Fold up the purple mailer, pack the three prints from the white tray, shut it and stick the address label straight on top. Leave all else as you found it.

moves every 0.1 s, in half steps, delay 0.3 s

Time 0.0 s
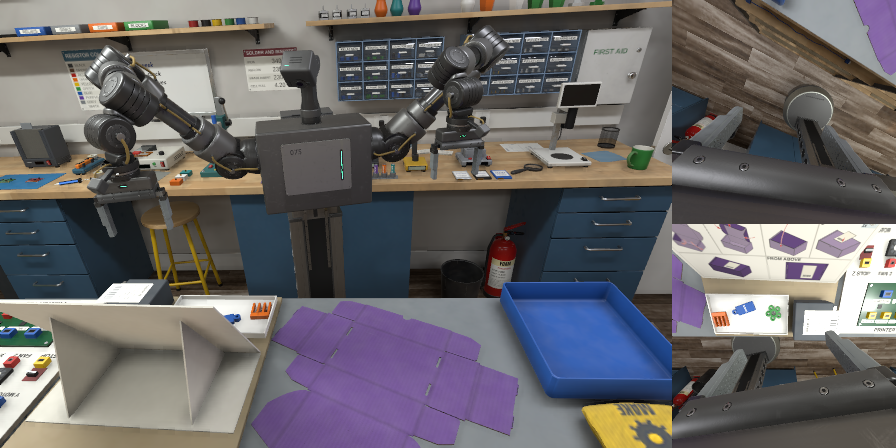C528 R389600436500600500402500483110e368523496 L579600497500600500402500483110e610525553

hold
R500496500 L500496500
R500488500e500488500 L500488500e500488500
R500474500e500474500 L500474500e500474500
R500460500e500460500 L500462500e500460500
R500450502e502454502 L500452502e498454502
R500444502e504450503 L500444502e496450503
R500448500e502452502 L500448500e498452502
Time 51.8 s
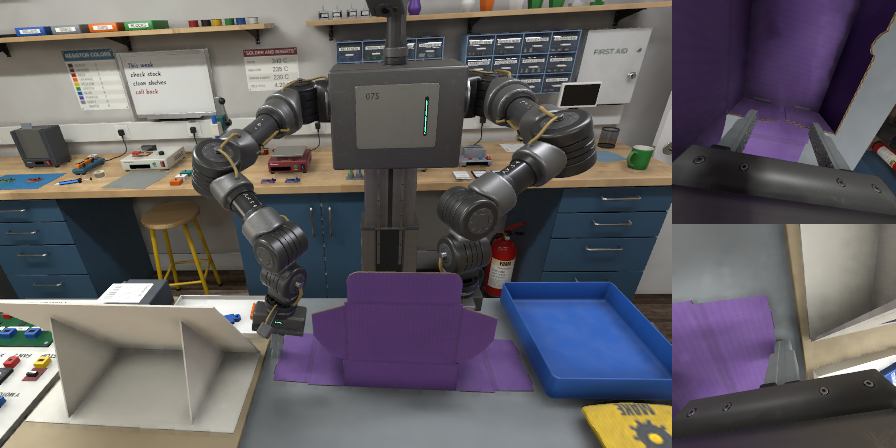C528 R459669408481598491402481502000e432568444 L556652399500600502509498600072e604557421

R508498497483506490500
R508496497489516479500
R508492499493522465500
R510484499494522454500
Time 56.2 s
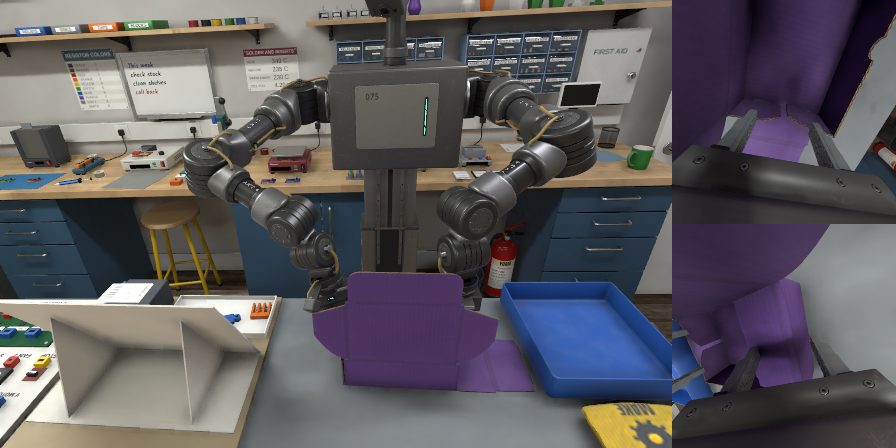C528 R505655405536592482408538509070e430568445 L555652399500600502509498600073e605557421

R499526496504500530500
R499536496505500540500
R496540497506502542500
R494538497505500538500
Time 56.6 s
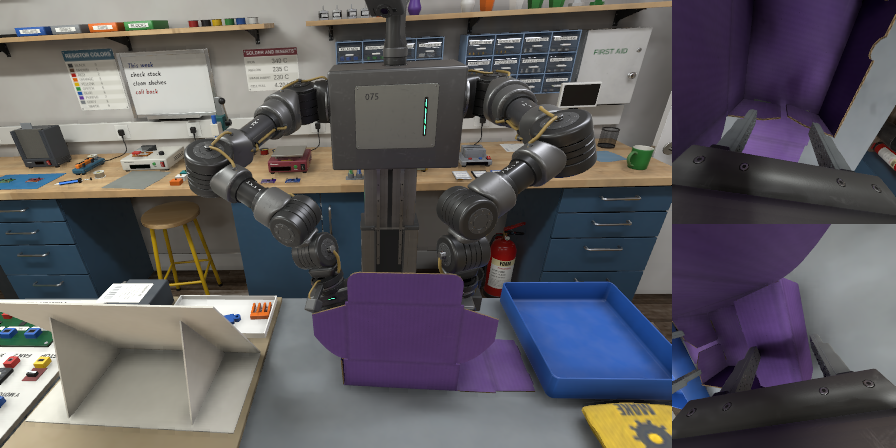C528 R505657405528594483405530509057e435568442 L555652399500600502509498600073e605557421

R490532497504500534500
R491520495501500522500
hold
hold
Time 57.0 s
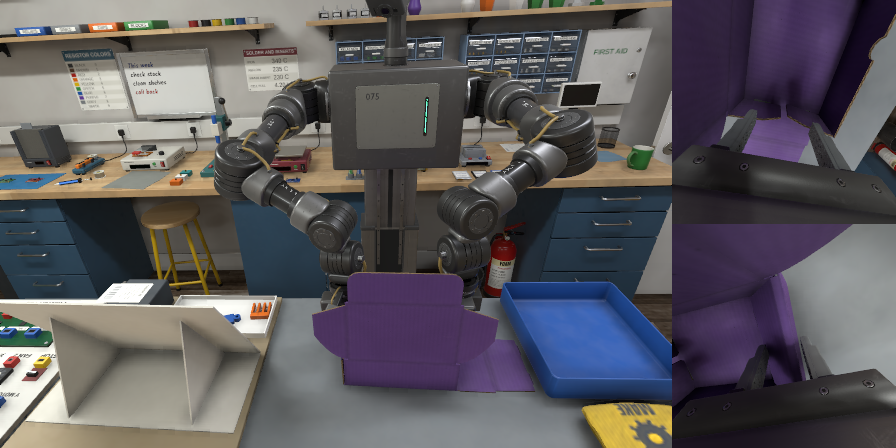C528 R503664405503599486401504510045e452568436 L555652399499600502509498600073e604557421

hold
R494504497502500500460
R488504498502500500460
R484504498500500500460e488492502
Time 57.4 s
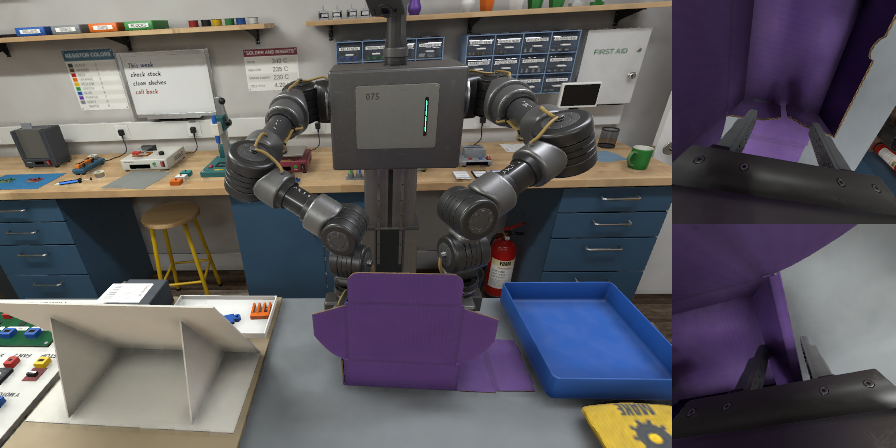C528 R503664405499599485400500510045e454568435 L555652399500600502509498600073e605557421

R484502498500500500464
R482502498
hold
hold
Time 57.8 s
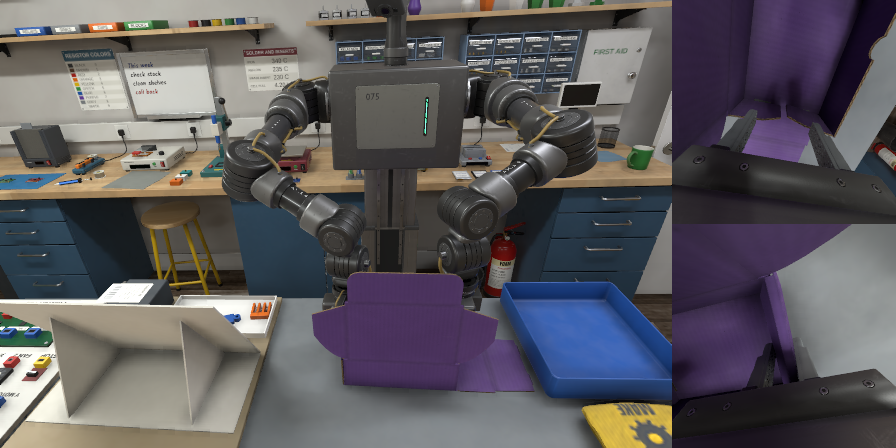C528 R502664405501599486401502510021e452567436 L555652399499600502509498600073e605557421

hold
hold
hold
R498514498500500500504
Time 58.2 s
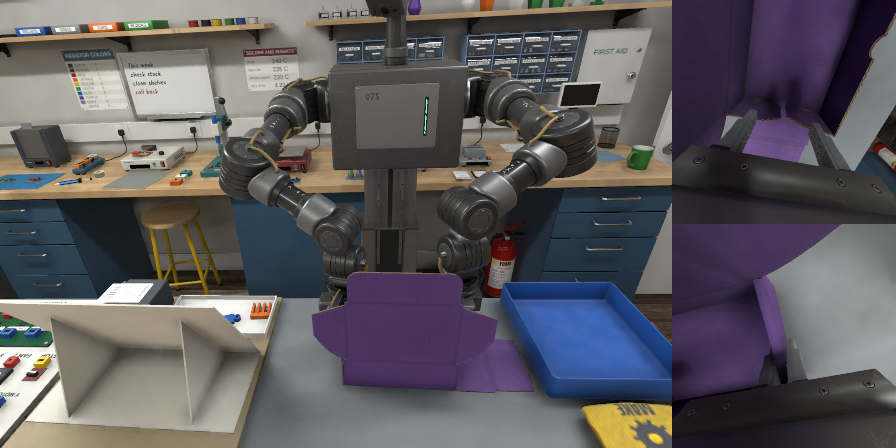C528 R500664405499599486401500510009e452567436 L555652399499600502510498600073e604557421

R498522498
R498532498
R497540496
hold
R498532498502500500504
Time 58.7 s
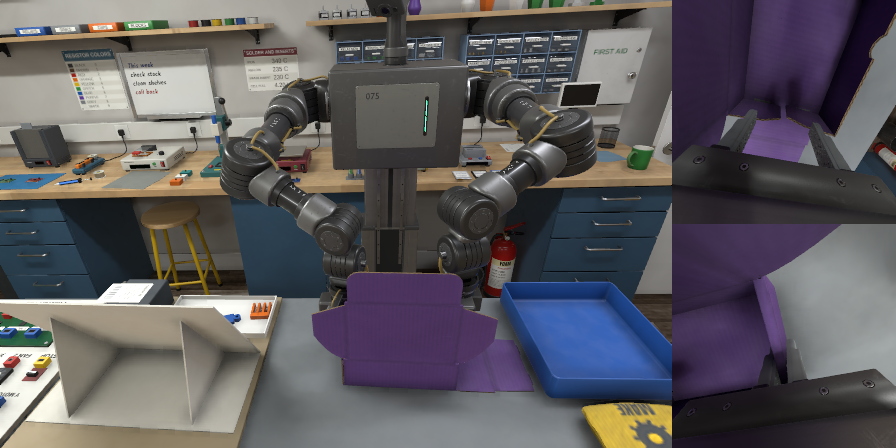C528 R500665405499599485401500510010e452567436 L555652399499600502510498600073e604557421

hold
hold
R498524498
R498520498 L500516502504500497460
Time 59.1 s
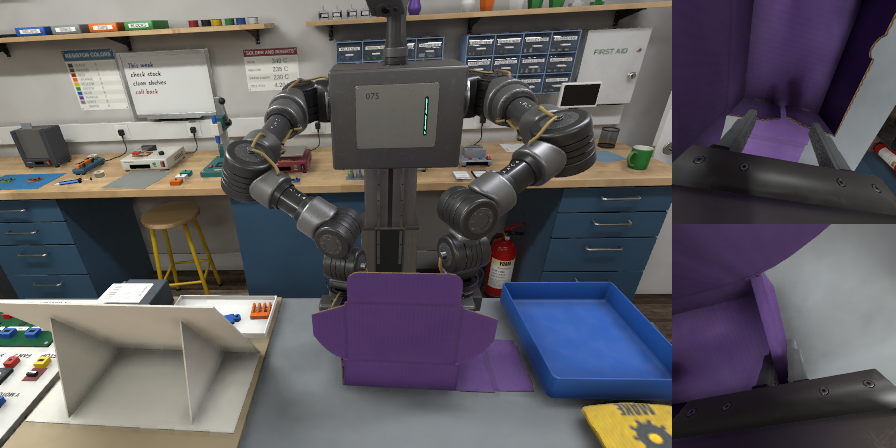C528 R500666405499599485401501510010e452569436 L555652399499600502509498600073e604557421

R497510496 L494506503504500497460
R497506494 L500492502504500499460
L518480502504500499460
R492506499 L538472497502496500460
R480506503 L546478496502492500461
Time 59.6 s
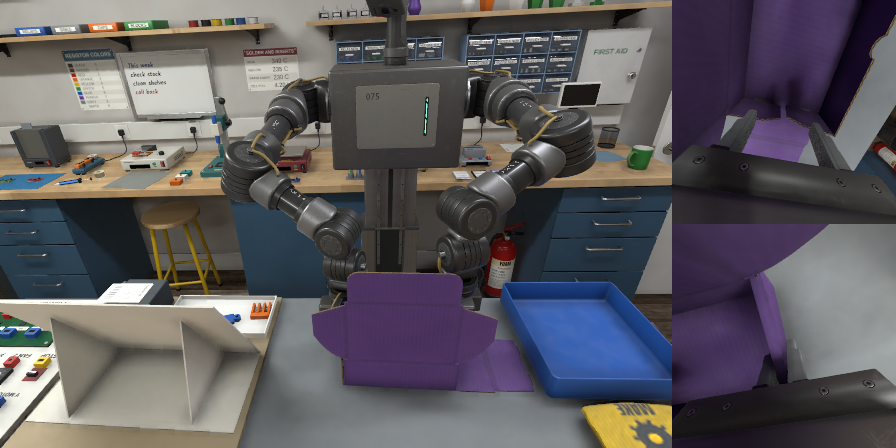C528 R500667405499599485400500510010e452568436 L555652399500600502509498600061e604557421

R468506504 L546490496500478498500
R462506505 L542502494497458494500e531496504
R468508504 L546512496495436491500e522492501
R482514502 L554518495492422489500e525500503
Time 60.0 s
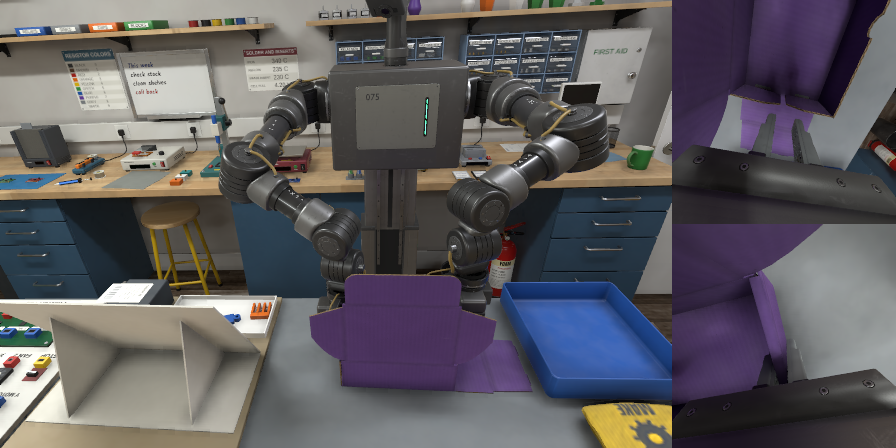C528 R498667405499599485400500510009e449568437 L562648398500600503506497600009e612554421

R492518501 L562520496490414489500e533516504
R496518501502500502500 L564520494490412489500e535520507
L563520492490412489500e523506503
L559520490492412489500e519506504
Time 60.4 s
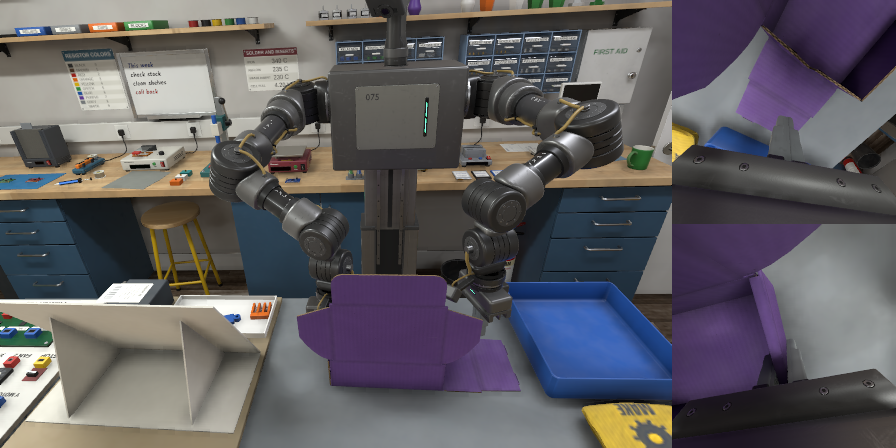C528 R493667405499599485401501510009e446568438 L572650398506600500462502592000e617554422

L556518493493418491500e523514503
L550516493493428491500e514508502
L540514495495444493500e506498501
L527510494495458495500e502496500
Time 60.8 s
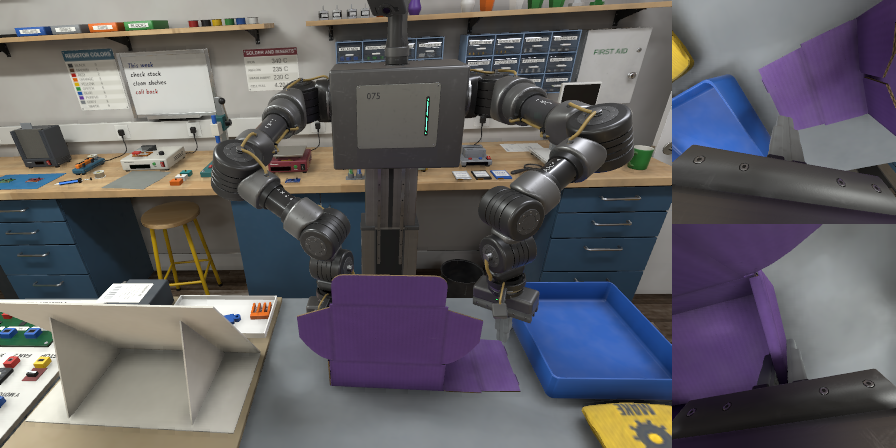C528 R493667405499599485400500510009e446568438 L585653397513599500416511553000e622556423

L516508496497474496500
hold
hold
hold
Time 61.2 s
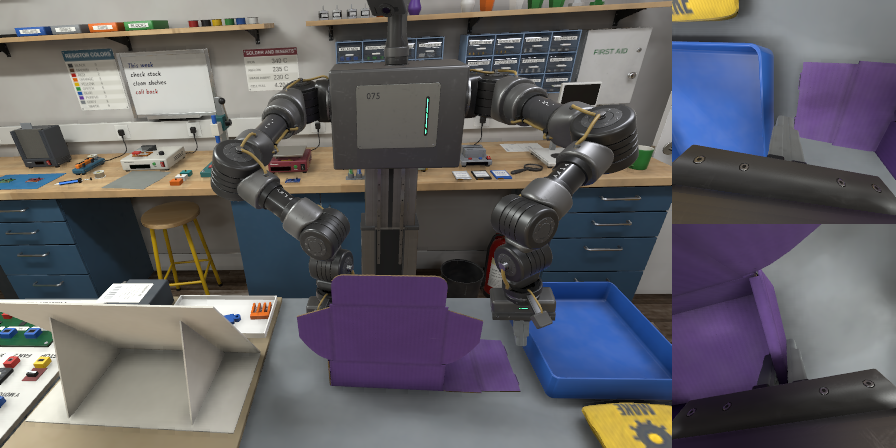C528 R493667405499599485400500510009e446568438 L593656396517598501403517519000e624556423

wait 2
L497504494
hold
L497502494
hold
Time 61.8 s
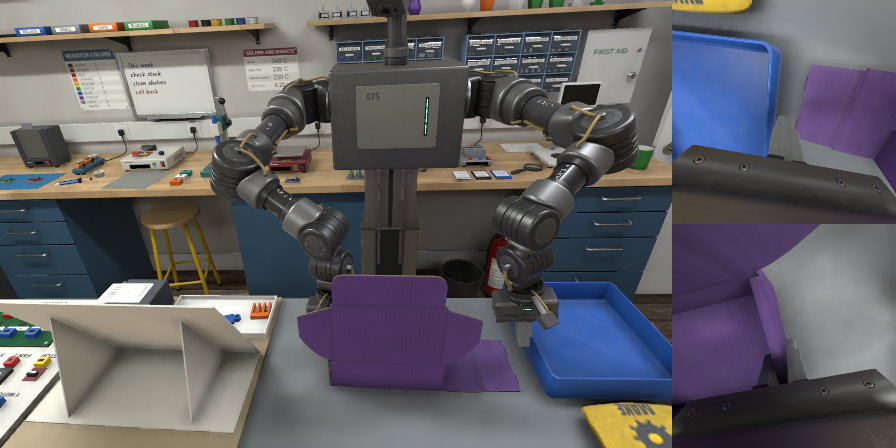C528 R493667405499599485400500510009e446568438 L593656396518598501403517517000e623557423

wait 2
L497522496
L497540494
L496554497
L491554495
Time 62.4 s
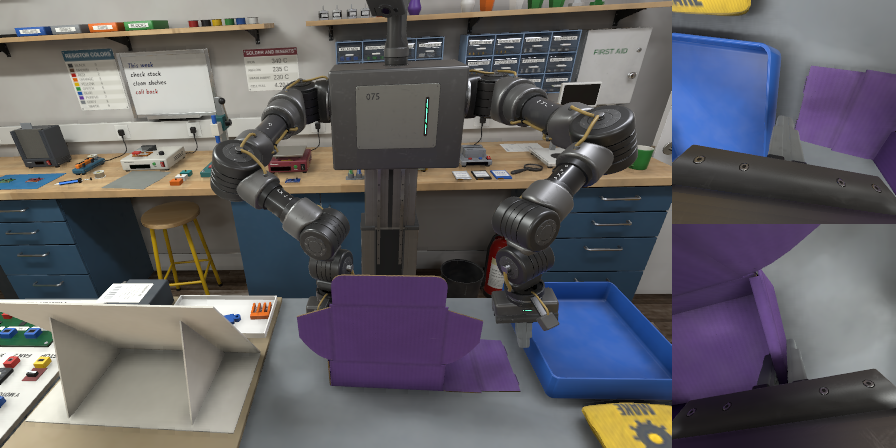C528 R493667405499599485400500510009e446568438 L593656396518598501403517517000e623557423

L490550497
L488540498
L482522498500498500500
L474510501498500500500
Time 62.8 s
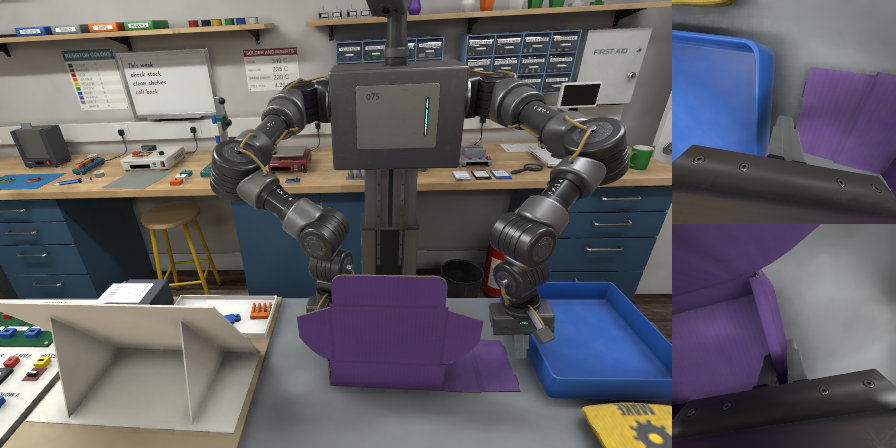C528 R493667405499599485400500510009e446568438 L592666395518598502403517517000e619565423

L476504499490502501500
L482504498478506505500
L484502498467508506500e541490505
R496518501 L484500498459510508500
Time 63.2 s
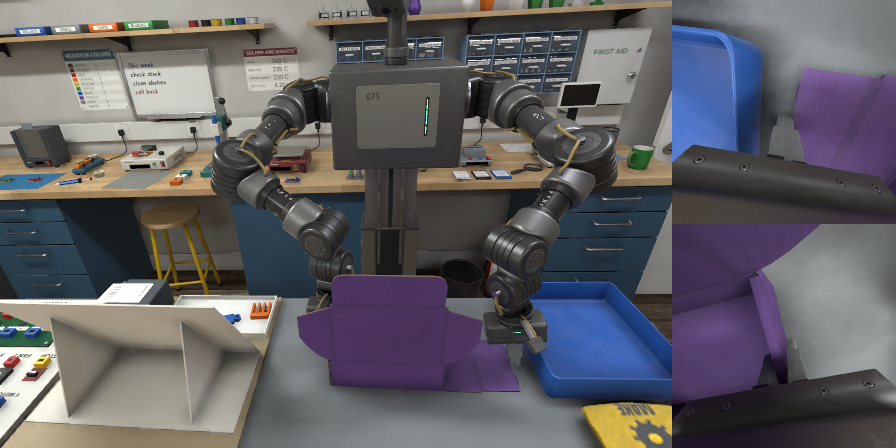C528 R493667405499599485400500510009e446568438 L590669396519598500403519516000e617567423

L484500498461508509500e542512511
L484500500471504510500e542522513
L486500500484494516500e544520514
R500516500 L488498502495484525500
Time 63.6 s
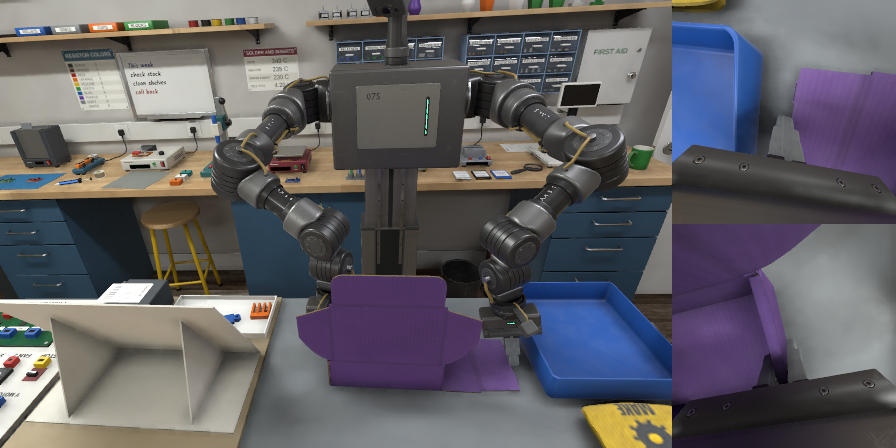C528 R493667405498599486400500510010e446568438 L590669395517596476404521516000e625566425

L486492502501478538500
L484482502504480546500
L484468500506488548500
L482458500506496544500
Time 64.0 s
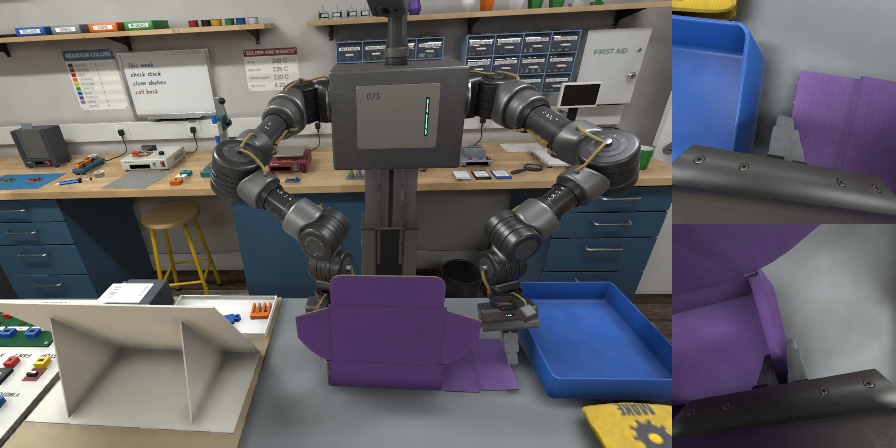C528 R493667405498599486400500510010e446568438 L589668396508594467401512507000e636569428

L474448499510506545500
L468444500513512551500
L466448499514514547500e555490533
L472460500511512537500e533490520
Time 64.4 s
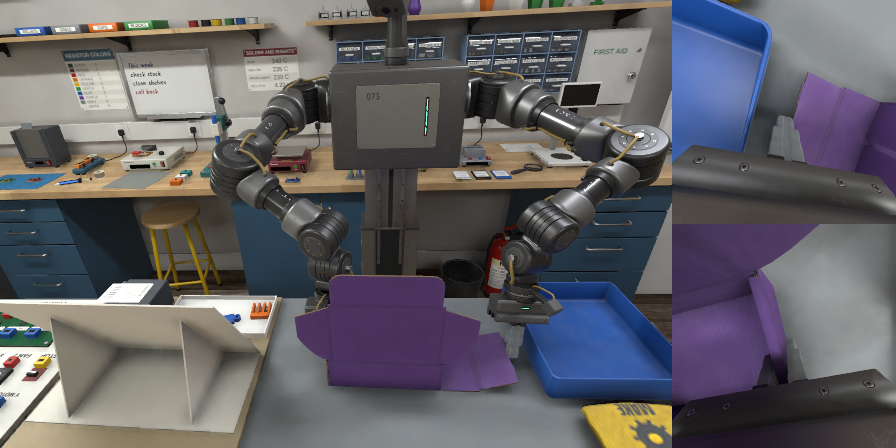C528 R492667405498599486400500510009e446568438 L587662396483594469402482500000e653568435

L479476497e515496510
L490492497503502508500e507502505
Le502500502
L497502496500500502500
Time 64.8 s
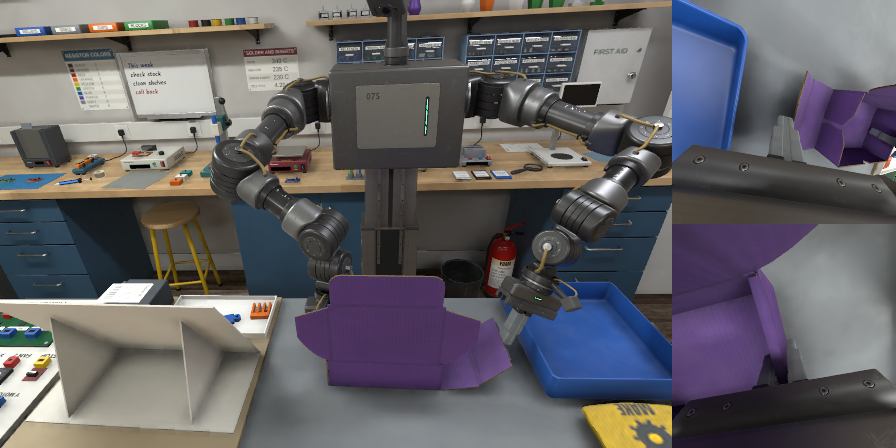C528 R492667405498599486401500510009e446568438 L582653397455587480411455505000e661566440

hold
hold
L488500500503502508540
L478498501504504516540
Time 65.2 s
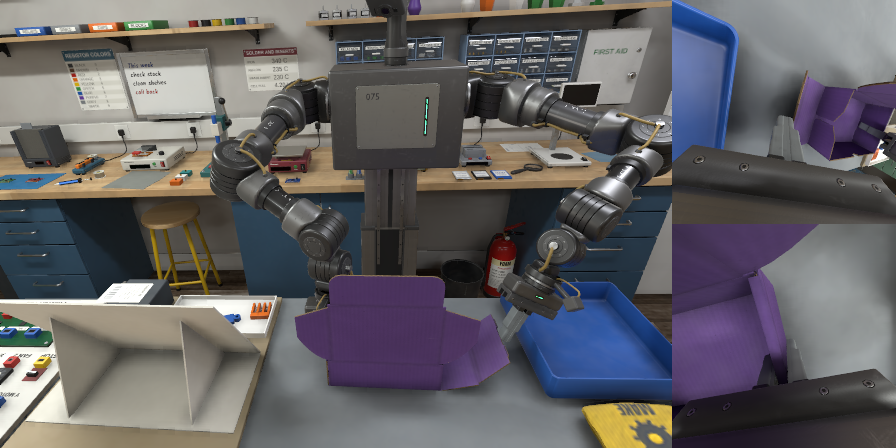C528 R492667405498599486401500510009e446568438 L582652396454586480411454505000e661566441

L472498504507504519540
L472498502507504519540
L472498502507506519540
L472498502507506521527
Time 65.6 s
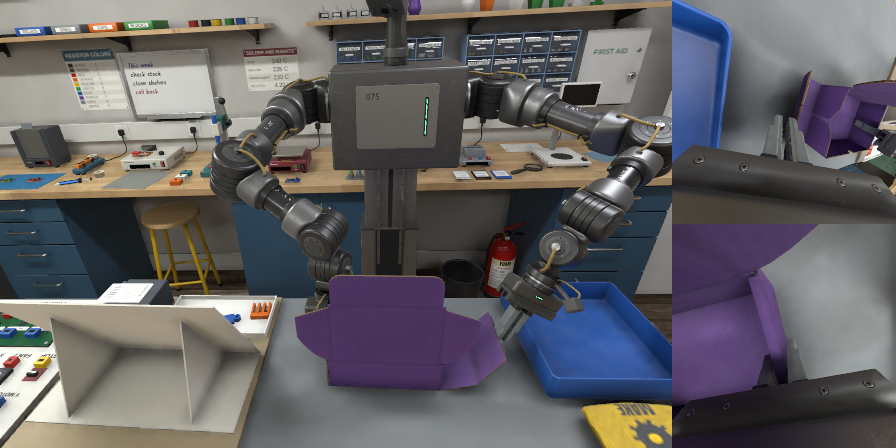C528 R492667405498599486400500510009e446568438 L579652397448583483415448506021e662568441

L470500504507506521500
L466504504507506521500
L452516504505504522500
L440528506505504520500
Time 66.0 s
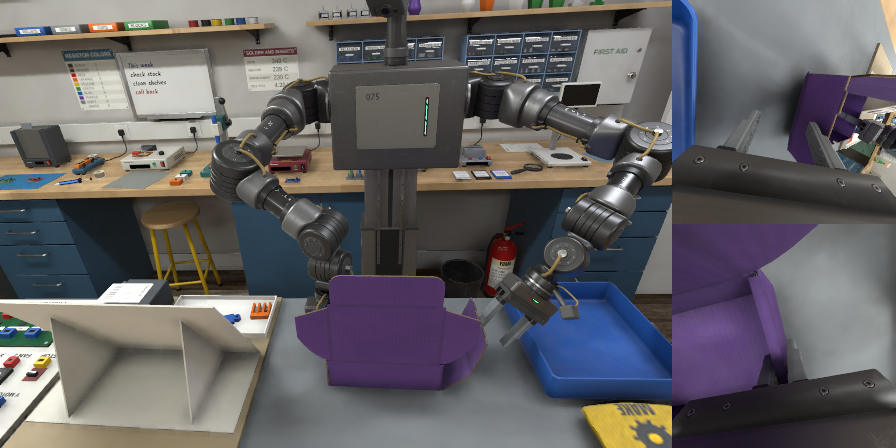C528 R492667405498599486400500510009e446568438 L574651398436576489423436506070e662572442

L432528505502502516500e464540491
L428518506501500510500e462530487
L430502505e464518485
L432490505e463508481
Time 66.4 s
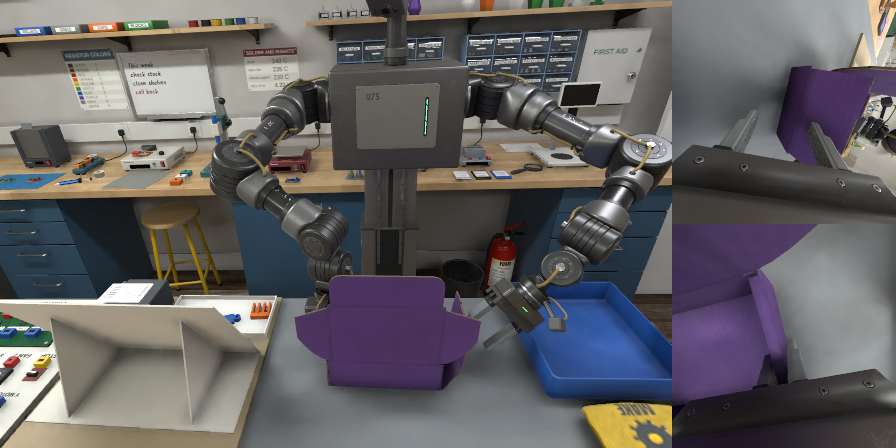C528 R492667405498599486400500510009e446568438 L564654399425566493434426506070e657580441

L436484502499500496500e460492475
L432488503498502488500
L442498502497500476500
L462508501497500464500
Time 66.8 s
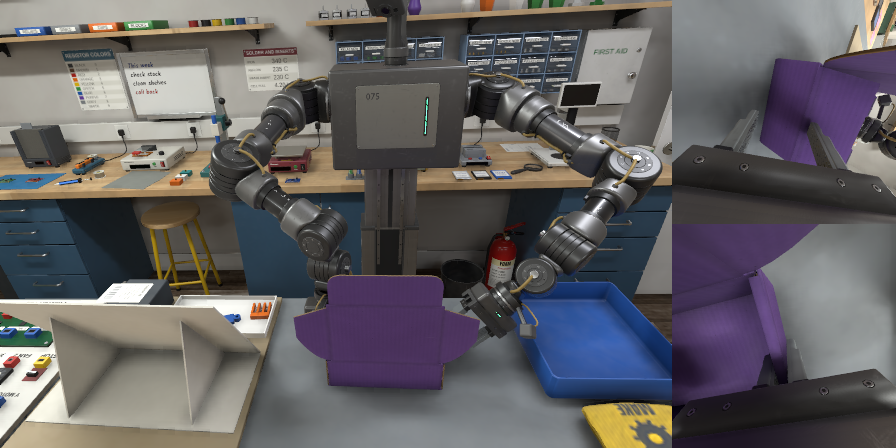C528 R492667405499599486401501510009e445568438 L552653400424564493435424506069e650581438

L478510499496500454500
L486512500496500452500
L494512499496500456500
L501510496495500464500e430462473
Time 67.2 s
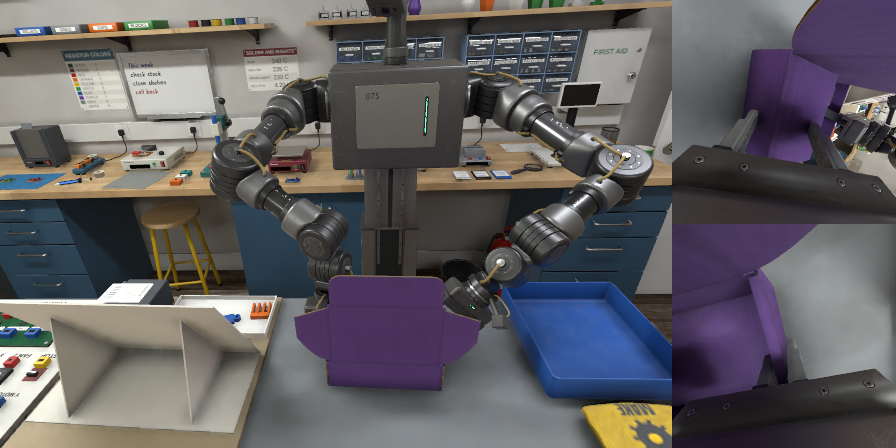C528 R492667405498599486401500510009e446568438 L543653401436577492423437507071e637575430

L503508496497500478500
L505504495
hold
hold
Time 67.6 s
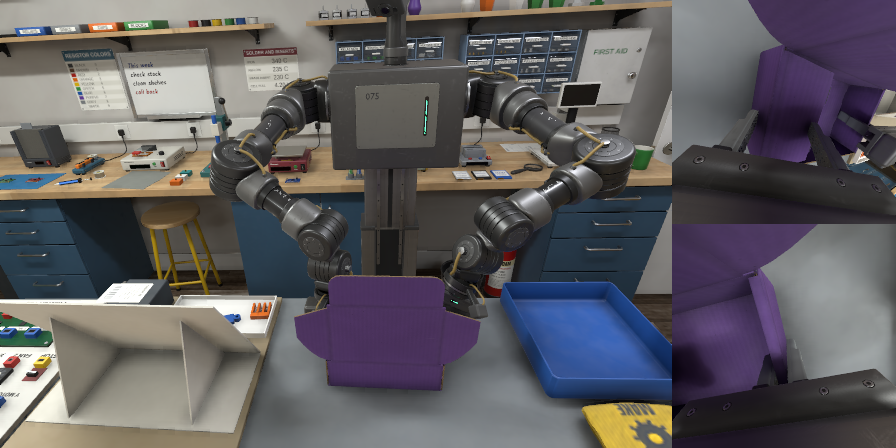C528 R492667405498599486401500510009e446568438 L542655401460591490409461509070e624568424

hold
hold
L501514496500500484475
L501526494498500470500
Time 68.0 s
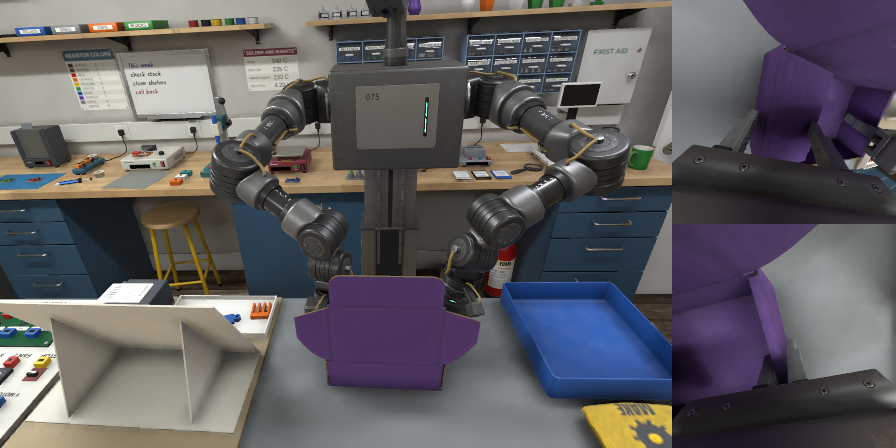C528 R492667405498599486401500510009e446568438 L542655401461592489408462509070e624568424

L499536494497500462500
L501540496495500460500
L500540498495500464500
L502538498496500468500e420524507
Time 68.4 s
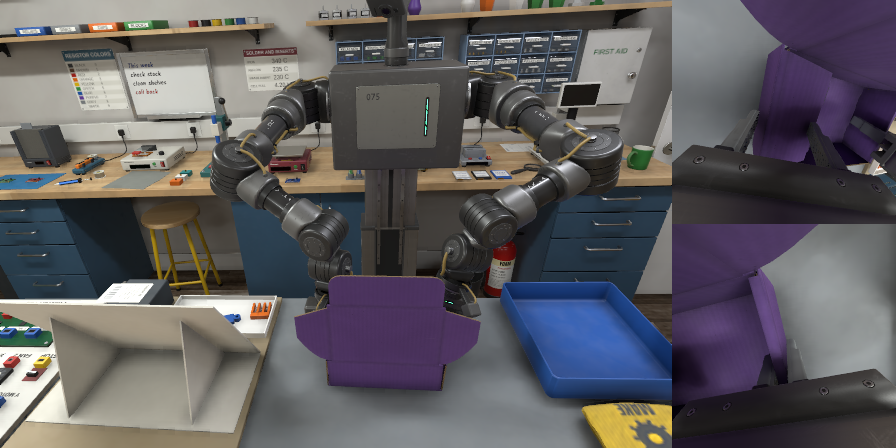C528 R492667405498599486401500510009e446568438 L543658401473596489404474509055e613566423

L502526498499500480500e455524508
hold
hold
hold
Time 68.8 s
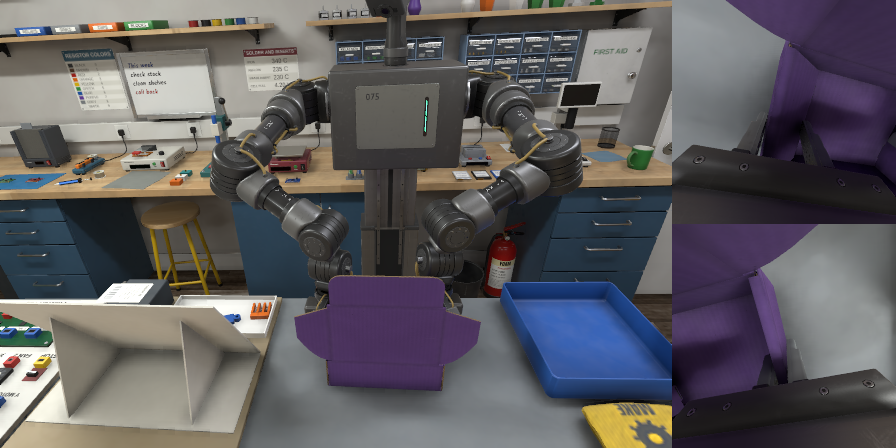C528 R492667405498599486401500510009e446568438 L544664401497599486400499509045e598569423

hold
L506504497500500500460
L512504496500500500460
L518504496500500500460
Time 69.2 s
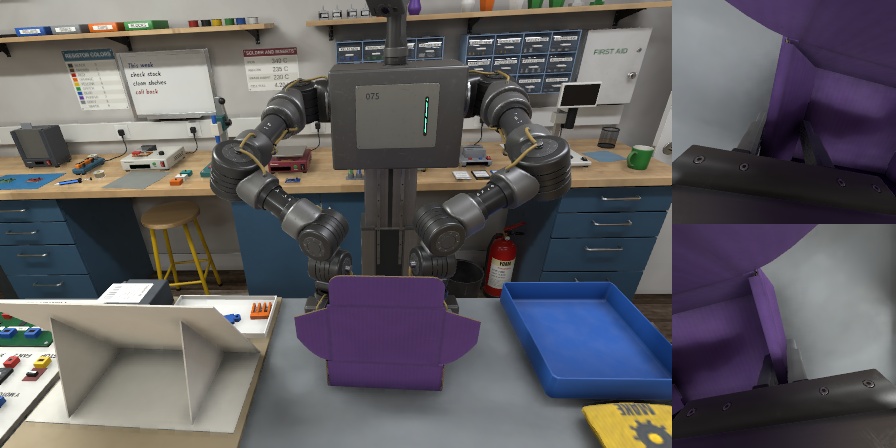C528 R492667405498599486401500510009e446568438 L544664401499599486400500509045e598569423

L514502496500500500490
L508502497500500500490
L506504497500500498490
L503504496500500498490
